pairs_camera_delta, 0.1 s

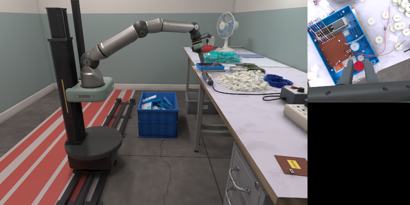R 334 -286 1419, 32 91 25, -34 36 -87, 22. Base. Camera 561, 0 -93 -38

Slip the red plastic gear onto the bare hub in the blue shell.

position x=+5 y=+12 z=+0 rotation rx=+0.0 ry=-1.4 rz=-0.6 grip=-3 | base forward=+0 left=+0 turn_left=+0.0
